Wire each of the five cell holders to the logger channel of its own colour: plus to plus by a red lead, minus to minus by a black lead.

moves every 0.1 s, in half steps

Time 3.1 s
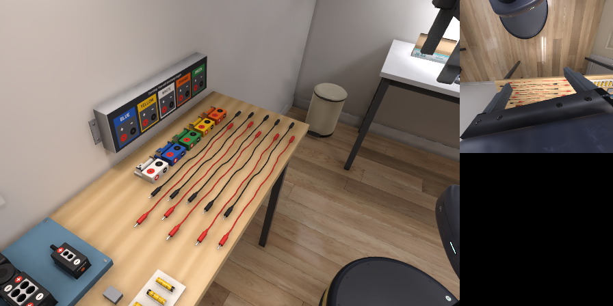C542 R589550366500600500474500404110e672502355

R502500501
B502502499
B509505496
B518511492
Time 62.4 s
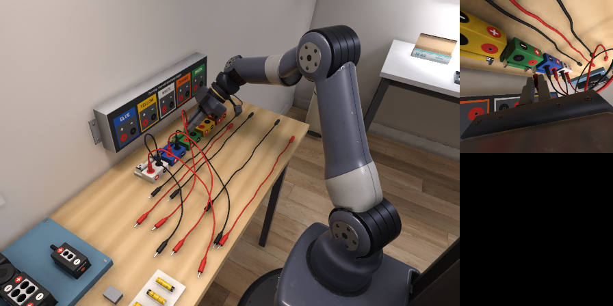C542 R475641434437571469544499410010e551557390

R499512497
R501506498
hold
hold
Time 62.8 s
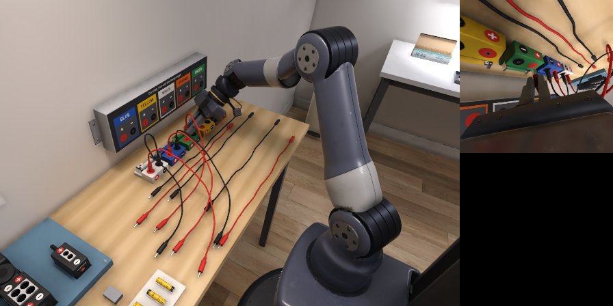C542 R474643433437571469544500410010e551558391

hold
hold
hold
hold
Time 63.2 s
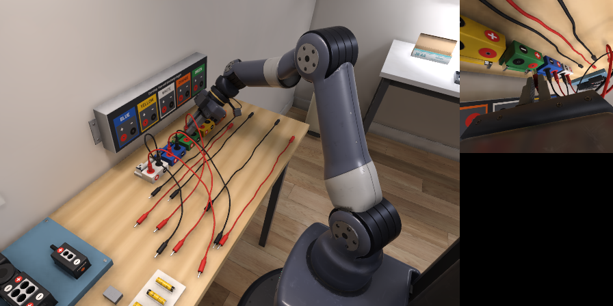C542 R474643433437571469545500410010e551558391

hold
hold
hold
hold
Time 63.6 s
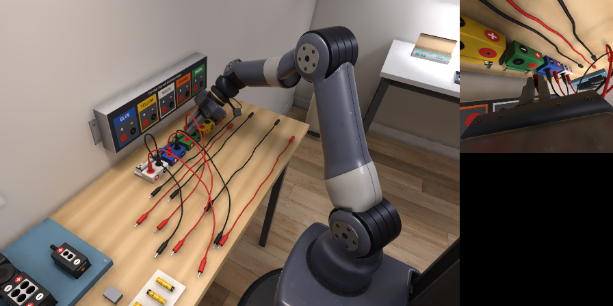C542 R474643433437571469545500410010e551558391

hold
hold
hold
hold
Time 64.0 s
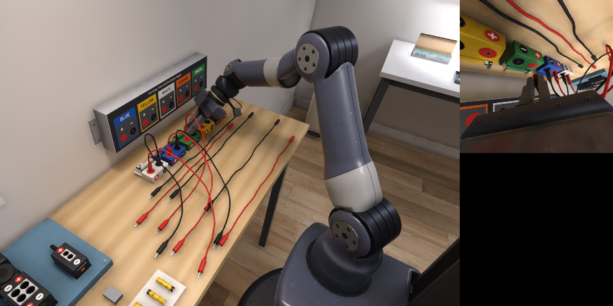C542 R474643433437571469545500410010e551558391

hold
hold
R500506500499500502500
R500510500
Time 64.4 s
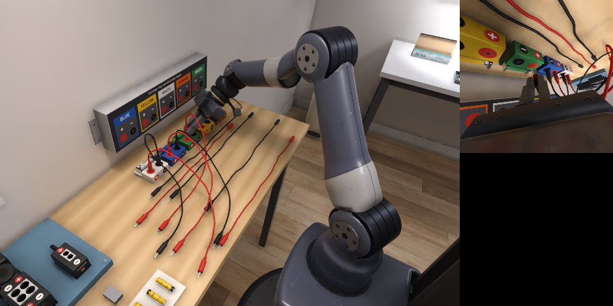C542 R474644433437571468545500410010e550558391

R500512500
R500510500
R501512498
R503512499
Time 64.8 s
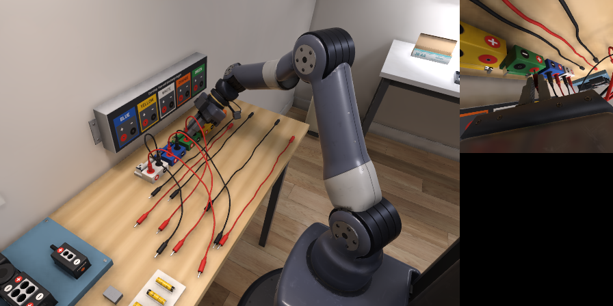C542 R474646433437571468545500410010e550559392

R501516498
R501518498
R501520498
R501522498
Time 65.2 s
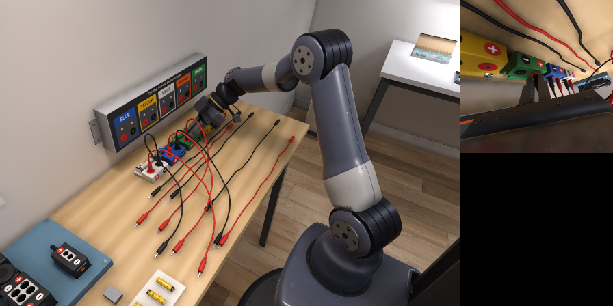C542 R474649434436570468544500410010e549560393

R501520498
hold
R501512498
R501504498
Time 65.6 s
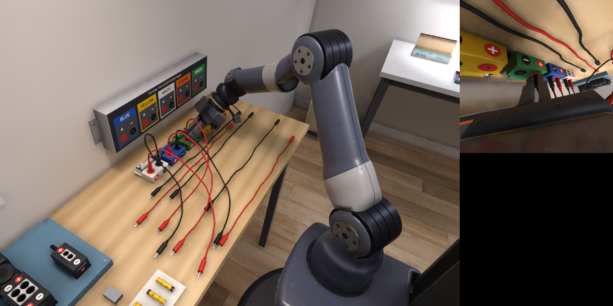C542 R474649434436570468544500410010e549560394

hold
hold
R500498500500500500500
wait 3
R500498500500500500510
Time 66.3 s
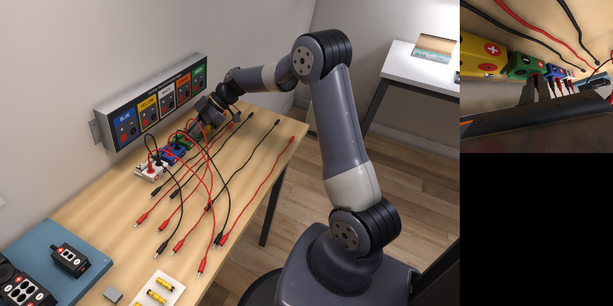C542 R474649434436570468545500410010e549560393

R500498500500500500507
R501500498
hold
R503498499
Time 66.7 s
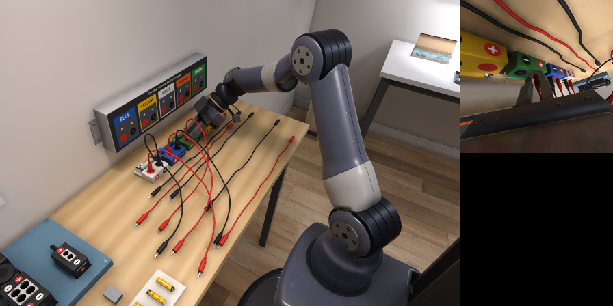C542 R474649434437570468545499410017e549560393

R508490502
R513480505501500498500
R520470509506500494500
R526464515511496488513
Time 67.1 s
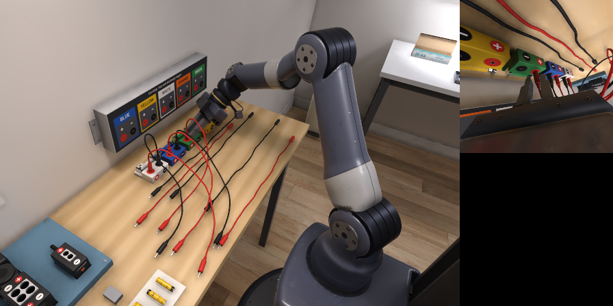C542 R476645435438572469545500411017e551558392

R529464521517492482500
R533468528522490478500
R534474533523490476500
R535480536523490476500
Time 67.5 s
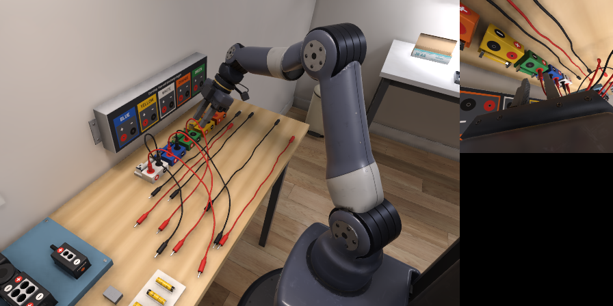C542 R483638441452585477551506414030e553555388

R535488540524490474500
R535492540524490474500
R534494542525490475500
R533496544524490477500
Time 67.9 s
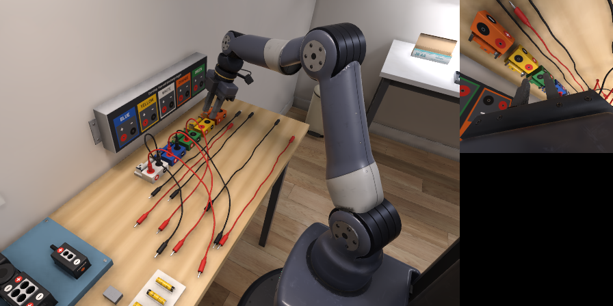C542 R491637450471595490559510420030e552555388

R533496544523490476500
R536498543524490474500
R534500542525490475500
R534500542525490475500
